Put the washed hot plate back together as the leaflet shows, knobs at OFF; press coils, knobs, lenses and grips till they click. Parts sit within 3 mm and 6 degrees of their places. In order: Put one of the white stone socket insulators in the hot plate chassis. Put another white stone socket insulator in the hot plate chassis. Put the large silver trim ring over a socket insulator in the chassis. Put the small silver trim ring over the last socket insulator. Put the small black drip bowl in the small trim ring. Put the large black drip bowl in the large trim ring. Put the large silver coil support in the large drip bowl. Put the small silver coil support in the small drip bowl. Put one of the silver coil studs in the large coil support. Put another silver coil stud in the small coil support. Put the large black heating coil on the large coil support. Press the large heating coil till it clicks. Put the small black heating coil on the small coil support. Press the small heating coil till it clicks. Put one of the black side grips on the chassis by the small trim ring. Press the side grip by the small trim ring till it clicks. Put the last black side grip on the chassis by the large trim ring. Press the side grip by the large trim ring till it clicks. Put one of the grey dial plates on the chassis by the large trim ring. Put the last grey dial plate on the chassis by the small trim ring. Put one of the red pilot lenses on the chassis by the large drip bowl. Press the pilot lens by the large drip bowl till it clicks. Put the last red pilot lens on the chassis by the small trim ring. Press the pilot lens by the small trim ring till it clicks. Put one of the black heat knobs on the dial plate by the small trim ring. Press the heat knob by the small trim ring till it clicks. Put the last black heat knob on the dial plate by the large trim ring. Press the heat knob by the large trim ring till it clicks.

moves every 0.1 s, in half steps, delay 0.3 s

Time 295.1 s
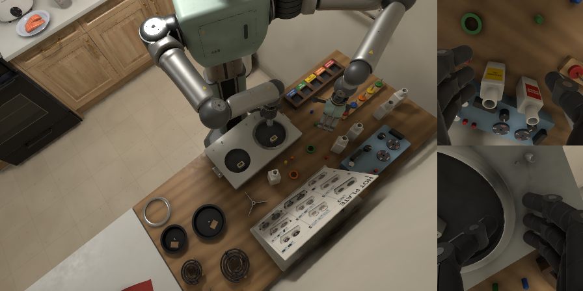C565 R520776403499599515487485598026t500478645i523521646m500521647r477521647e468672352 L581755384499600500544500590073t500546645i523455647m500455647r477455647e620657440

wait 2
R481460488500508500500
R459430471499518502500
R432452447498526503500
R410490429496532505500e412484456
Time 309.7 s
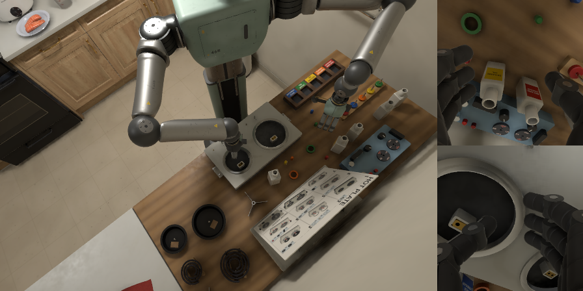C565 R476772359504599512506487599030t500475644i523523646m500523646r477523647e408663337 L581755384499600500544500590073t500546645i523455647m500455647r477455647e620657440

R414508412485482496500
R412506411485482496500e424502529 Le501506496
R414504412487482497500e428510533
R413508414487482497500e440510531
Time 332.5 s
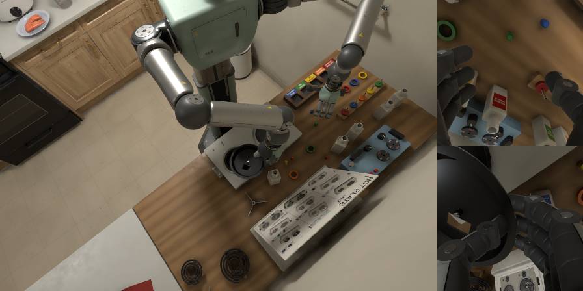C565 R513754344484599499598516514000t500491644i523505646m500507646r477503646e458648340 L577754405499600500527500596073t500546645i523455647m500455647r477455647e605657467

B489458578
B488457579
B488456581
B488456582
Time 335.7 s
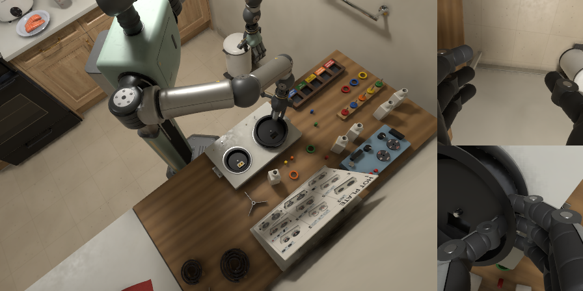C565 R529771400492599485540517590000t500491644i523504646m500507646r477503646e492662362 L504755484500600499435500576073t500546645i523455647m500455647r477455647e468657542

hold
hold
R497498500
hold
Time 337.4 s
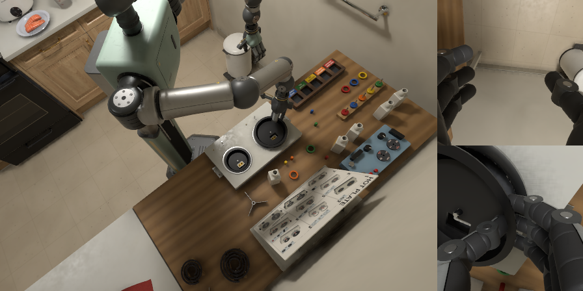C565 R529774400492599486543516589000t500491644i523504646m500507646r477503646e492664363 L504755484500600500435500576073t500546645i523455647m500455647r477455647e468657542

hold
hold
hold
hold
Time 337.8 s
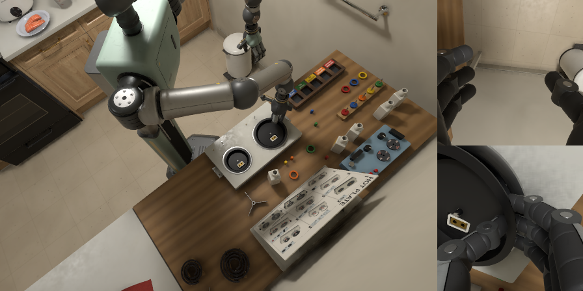C565 R530778400492599486543516589000t500491644i523504646m500507646r477503646e491667364 L504755484500600500435500576073t500546645i523455647m500455647r477455647e468657542

R495496496
hold
hold
hold
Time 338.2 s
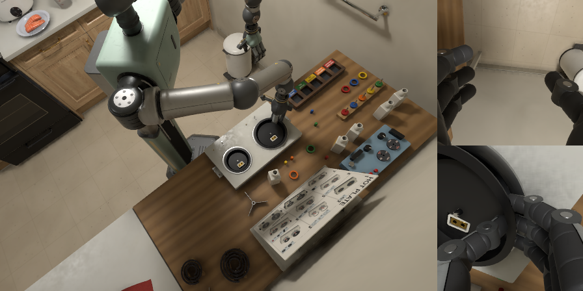C565 R529778400492599486543516589000t500491644i523504646m500507646r477503646e491667364 L504755484500600500435500576073t500546645i523455647m500455647r477455647e468657542

Rt500514493i500492496m500490495r500494497
Rt500499500i500499500m500499500r500499500
Ri500501500m500501500r500501500
hold
Rt500500499i500501500m500501500r500501500
Ri500501500m500501500r500501500
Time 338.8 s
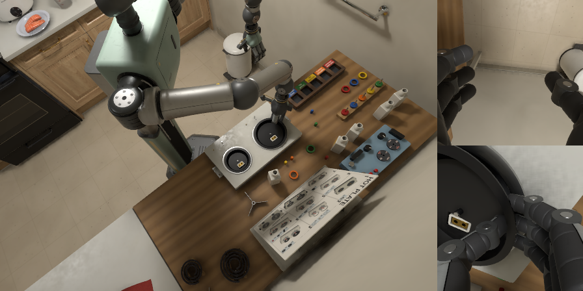C565 R529777400492599486543516589001t500489644i523505646m500507646r477503646e491667364 L504755484500600500435500576073t500546645i523455647m500455647r477455647e468657542

Rt500496500i500505500m500505500r500505500
Rt500490500i500512500m500510500r500513500
Rt500487501i500514500m500512500r500515500
Rt500487500i500514500m500512500r500515500
Rt500491500m500509500
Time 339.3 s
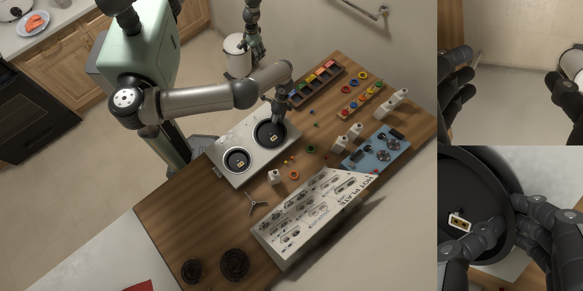C565 R529777400492599486543516589007t500487644i523509646m500511646r477507646e491667364 L504755484500600500435500576073t500546645i523455647m500455647r477455647e468657542

Rt500496500m500505500
R497500498m500502500
hold
Rr500501500
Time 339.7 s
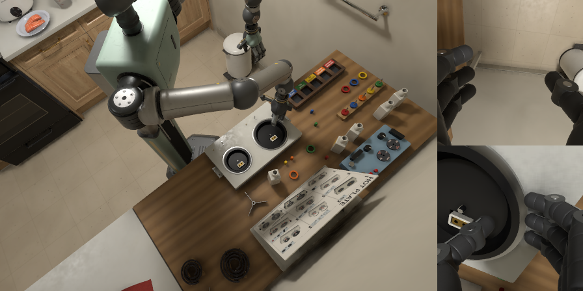C565 R529777400492599486543516589034t500473645i523524646m500525647r477524646e491667364 L504755484500600500435500576073t500546645i523455647m500455647r477455647e468657542

R497496498
hold
R497496498
R496496499
hold
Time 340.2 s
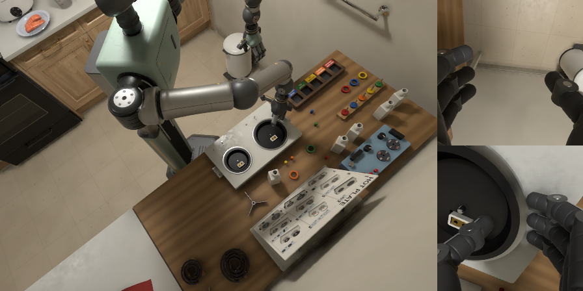C565 R529777400492599486543516589035t500473645i523525646m500525647r477525646e491667364 L504755484500600500435500576073t500546645i523455647m500455647r477455647e468657542

R497492498
R497482498
R497482498
R497490498
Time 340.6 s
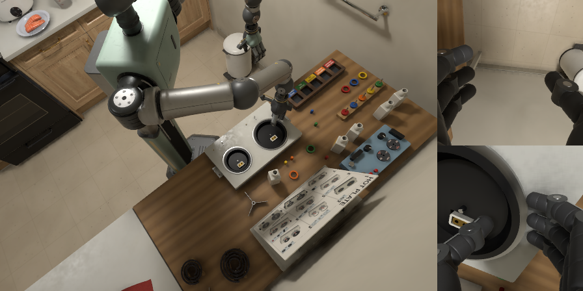C565 R529777400492599486543516589035t500473645i523525646m500525647r477525646e491667364 L504755484500600500435500576073t500546645i523455647m500455647r477455647e468657542

hold
hold
R490458480501504498500t500498500i500502500m500502500r500502500e505466468
R480424454502510497500t500495500i500506500m500505500r500506500e509438423
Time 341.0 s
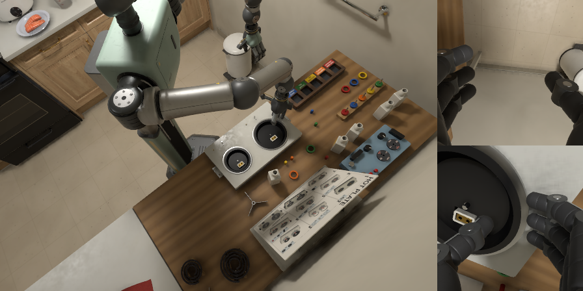C565 R529775400492599486543516589035t500473645i523525646m500525647r477525646e492665363 L504755484500600500435500576073t500546645i523455647m500455647r477455647e468657542

R469436420504514495500i500505500m500505500r500505500e504442388
R456472394504514495500e492468374
R452488380504516495500e480482370
R453490382505516497500e469484371
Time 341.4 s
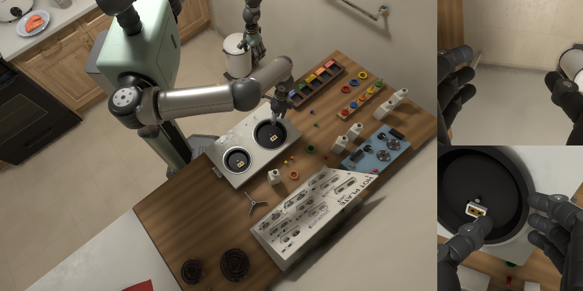C565 R527765394493599487547515587040t500470645i523528646m500528647r477528646e493655348 L504755484500600499435500576073t500546645i523455647m500455647r477455647e468657542

R453490384504516498500e460486377
R452488386502516497500e451488385
R453490384502516497500e443488391
R453490382504516498500e432488393
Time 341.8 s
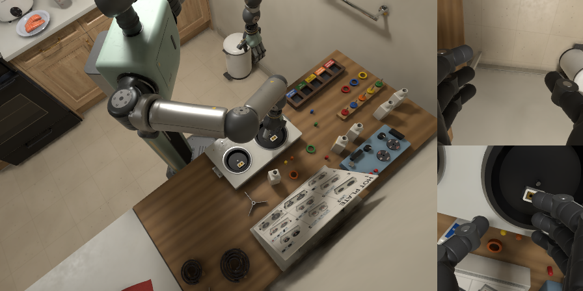C565 R519762372495599490556510582044t500468645i523530646m500530647r477530646e488652325 L504755483500600500435500576073t500546645i523455647m500455647r477455647e468657542

R455488383505516497500e422490398
R453490382504516498500
R455490386504516498500e403512406
R453496384502516497500e398524417
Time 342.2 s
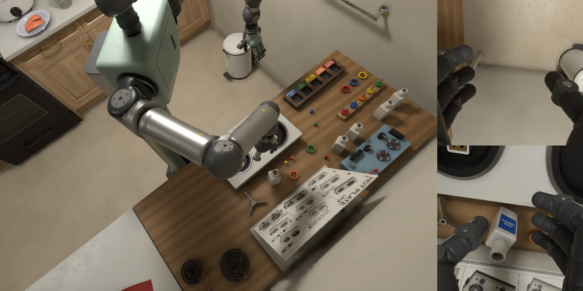C565 R508760344497600494567506574045t500468645i523530646m500530647r477530646e471648294 L504754484500600499435500576073t500546645i523455647m500455647r477455647e468657542

R455514389502516497500e400524429
R461538403505514497500e414536448
R474572436504512498500e457550477
R486602466501510498500e500552500
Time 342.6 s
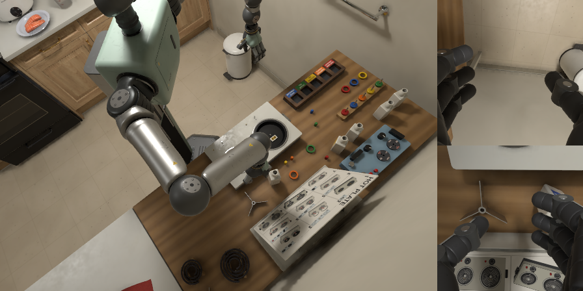C565 R499759319499600497576502565045t500468645i523530646m500530647r477530646e448652276 L504755484500600500435500576073t500546645i523455647m500455647r477455647e468657542

R497600490
R500580500
R498546503
R497512500
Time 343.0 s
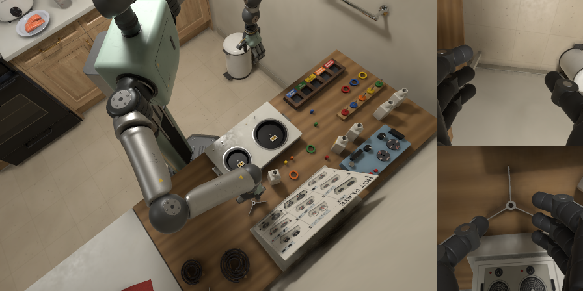C565 R494776306500600500581500559045t500468645i523530646m500530647r477530646e444662274 L504754483500600500435500576073t500546645i523455647m500455647r477455647e468657542

hold
hold
R499498502500502500500
hold
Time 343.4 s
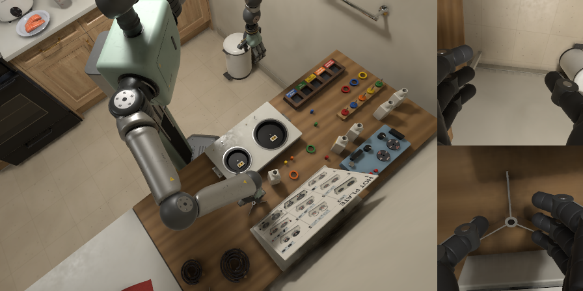C565 R494785307500600500581500559045t500468645i523530646m500530647r477530646e446665275 L504754484500600500435500576073t500546645i523455647m500455647r477455647e468657542

R500508500
R502522501
R502530501
R500528500
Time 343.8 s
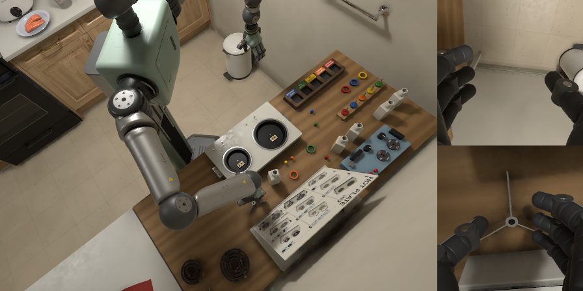C565 R494785307501600500581500558045t500468645i523530646m500530647r477530646e446665275 L504754484500600500435500576073t500546645i523455647m500455647r477455647e468657542

R500522500e505520507
R497520500e499524504
R497514500
R497506500
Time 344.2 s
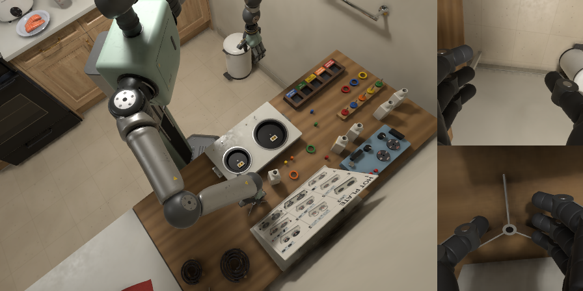C565 R495791307500600500581500558045t500468645i523530646m500530647r477530646e448669276 L504754484500600500435500576073t500546645i523455647m500455647r477455647e468657542

hold
hold
hold
hold
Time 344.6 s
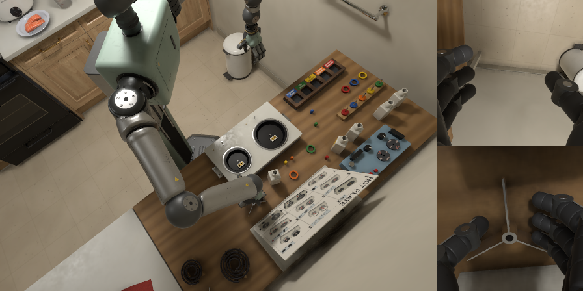C565 R495794307500600500581500558045t500468645i523530646m500530647r477530646e448671277 L504754484500600500435500576073t500546645i523455647m500455647r477455647e468657542

hold
R499500502
hold
R499498502
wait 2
Rt500507500i500496500m500495500r500496500
Rt500507501i500496501
Rt500507500r500496500
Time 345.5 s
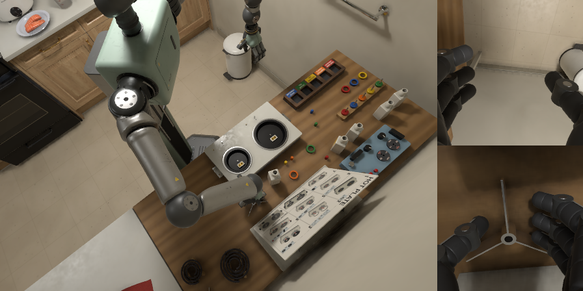C565 R495794307501600500581500558045t500468645i523530646m500530647r477530646e448671277 L504754484500600500435500576073t500546645i523455647m500455647r477455647e468657542

Rt500507500i500496500m500495500r500496500
Rt500508499i500495499m500495500r500496500
Rt500508499i500494499m500495500r500496500
Rt500508499i500495500m500495500r500497500
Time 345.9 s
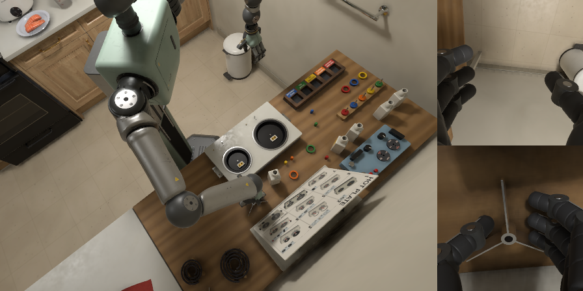C565 R495794307501600500581500558032t500475645i523526647m500525647r477526646e448671277 L504754484500600500435500576073t500546645i523455647m500455647r477455647e468657542

Rt500508499i500495500m500495499
Rt500508499i500495500m500495499
Rt500508499i500495499m500495499
Rt500508498i500495499m500495499
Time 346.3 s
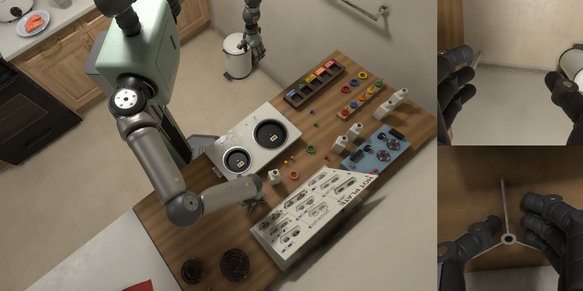C565 R495794307501600500581500558019t500483644i523521647m500520647r477522646e448671277 L504754484500600500435500576073t500546645i523455647m500455647r477455647e468657542

Rt500508498i500495499m500495499
Rt500506498i500495499m500495499
Ri500495499m500495499
Rt500506498i500495499m500496499r500499500
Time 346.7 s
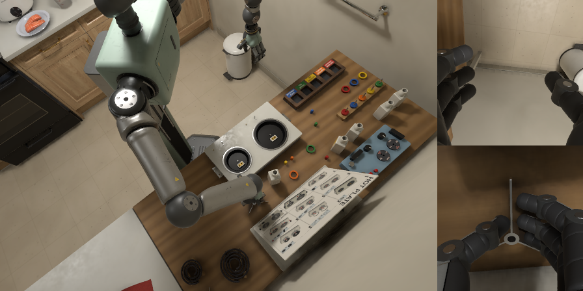C565 R495794307501600500581500558004t500492643i523515646m500514645r477522646e448671277 L504754484500600500435500576073t500546645i523455647m500455647r477455647e468657542

Rt500507499m500496500
Rt500506499r500498500
Rt500507499m500496499r500497500
R497484500t500507498r500496500
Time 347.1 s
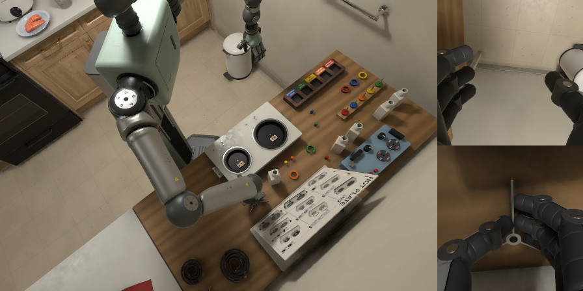C565 R495794307501600500581500558000t500495643i523512646m500511645r477522647e448671277 L504754484500600500435500576073t500546645i523455647m500455647r477455647e468657542

R499460502t500507497
R500424500
R499392502
R499374507e475446483
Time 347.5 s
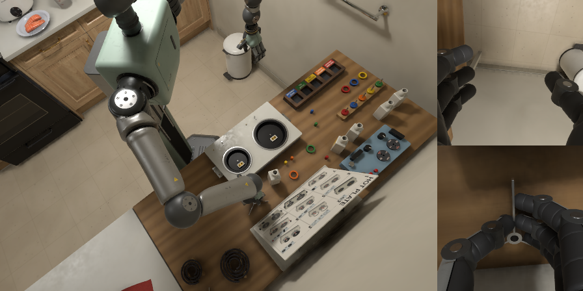C565 R495790307501600500581500558000t500496644i523512646m500511646r477522647e447669276 L504754484500600500435500576073t500546645i523455647m500455647r477455647e468657542

R502372520e489448491
R510400549500498503500e519460508
R523436587502496501500e556476529
R532470614500496500500e589488552
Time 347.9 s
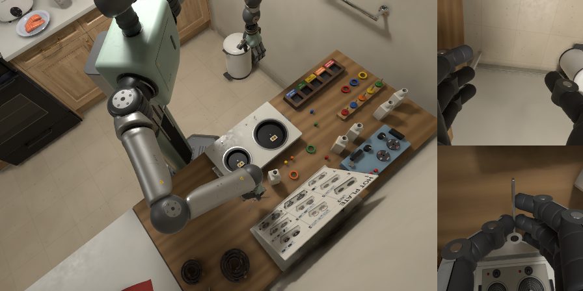C565 R495768308501600500581499558000t500496644i523512646m500511646r477522648e441661272 L504754483500600500435500576073t500546645i523455647m500455647r477455647e468657542

R535492624499496502500
R535502627
R530506623500498500500
R532506624501496498500e588510585
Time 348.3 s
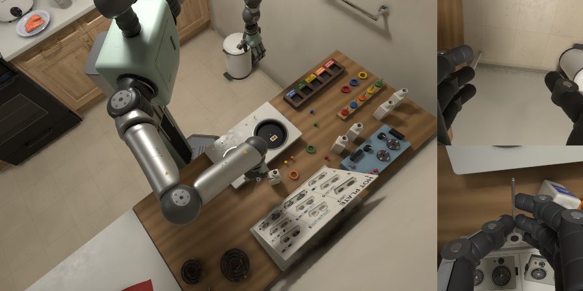C565 R502756331501600500580500560000t500496644i523512646m500511646r477522648e456655281 L504754484500600500435500576073t500546645i523455647m500455647r477455647e468657542

R532506622e578508595
R533504626501496498500e575512602
R532506624e568514607
R531520613501498498500e554522603
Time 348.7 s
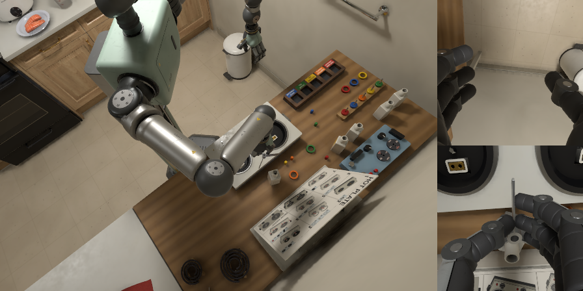C565 R508758354500600500578500562000t500496644i523512646m500511646r477522648e471657294 L504754484500600500435500576073t500546645i523455647m500455647r477455647e468657542

R528540601501496498500e542532599
R518560570e525544575
R505574527e509550543
R499560502e502534520
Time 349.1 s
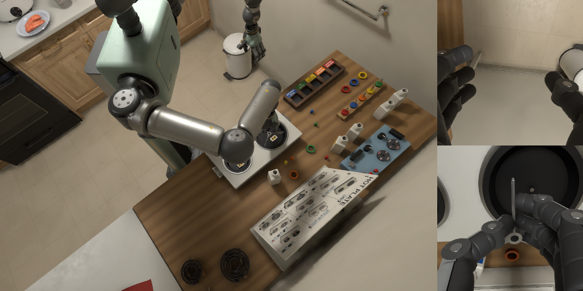C565 R517763384500600500577500564000t500496644i523512646m500511646r477522648e487662322 L504754484500600499435500576073t500546645i523455647m500455647r477455647e468657542

R498528493e499516504
hold
hold
hold
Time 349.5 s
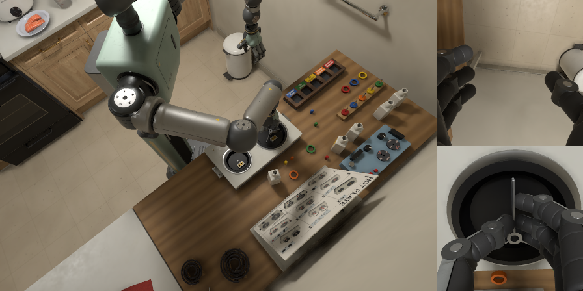C565 R518775388500600500577499564000t500496644i523512646m500511646r477522648e489668328 L504755484500600500435500576073t500546645i523455647m500455647r477455647e468657542

R497504498504498495500
R498510496507496491500
R497508495506498492500
hold
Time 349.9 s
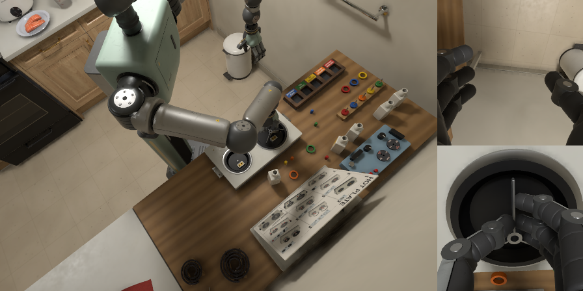C565 R518775388501600501576498564000t500496644i523512646m500511646r477522648e488669328 L504755484500600499435500576073t500546645i523455647m500455647r477455647e468656542

R497500498
hold
hold
R498502499
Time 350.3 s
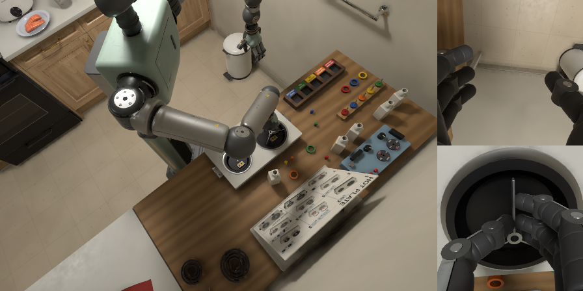C565 R518777387505600504575493565000t500496644i523512646m500511646r477522648e487670324 L504754484500600500435500576073t500546645i523455647m500455647r477455647e468656542

R498506499
R497512498499500502500
R497514498
R498510499
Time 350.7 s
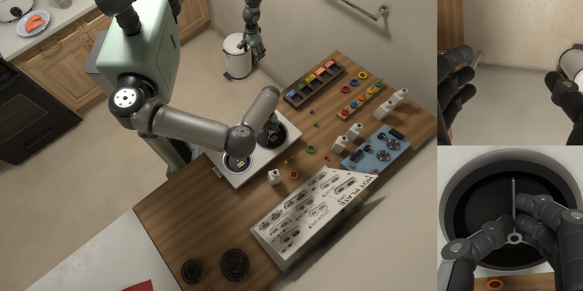C565 R518777387505600504575493565000t500496644i523512646m500511646r477522648e487671324 L504755484500600499435500576073t500546645i523455647m500455647r477455647e468656542

R499506502
R499504502
hold
hold
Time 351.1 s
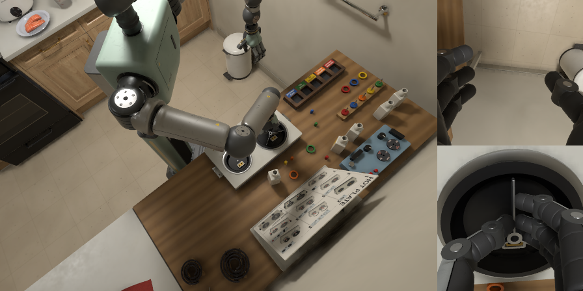C565 R518780387504600504576494565000t500496644i523513646m500511646r477522648e487673326 L504755484500600500435500576073t500546645i523455647m500455647r477455647e468656542

hold
Rt500496499i500503500m500503499r500505500
Ri500504500r500504500
Rt500496499m500503499
R497500498t500494500i500501500m500503501r500505500
Rt500493501i500499500m500501501
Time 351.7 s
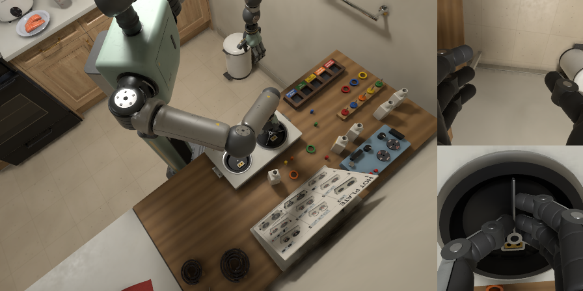C565 R518780388505600504576494565001t500495643i523514646m500513646r477523647e487673326 L504755484500600500435500576073t500546645i523455647m500455647r477455647e468656542

Rt500493502m500500501r500504499
R498498499r500504500
Rr500504499
Rt500498501
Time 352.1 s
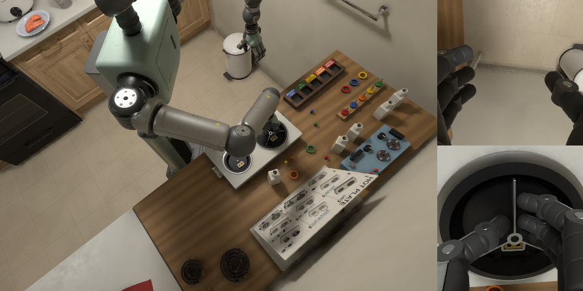C565 R518781388505600504575494565010t500488643i523515646m500516646r477528648e487673326 L504755484500600500435500576073t500546645i523455647m500455647r477455647e468656542

hold
hold
R497462498t500492500i500506500m500506500r500489500
R494432488500496500500t500489500i500510500m500510500r500492500
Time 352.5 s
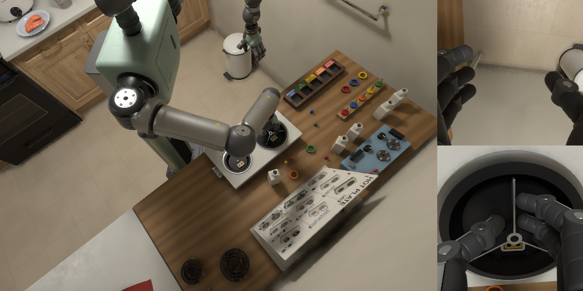C565 R518781388505600504576494565013t500485645i523515646m500515646r477532646e487673326 L504755484500600499435500576073t500546645i523455647m500455647r477455647e468656542

R478442450500488500500t500487500i500512500m500512500r500498500e486458446
R459478409500480500500t500488500i500511500m500511500r500505500e469472417
R452496386500476500500t500492500r500505500e454482403
R451500385500476500500e448484408
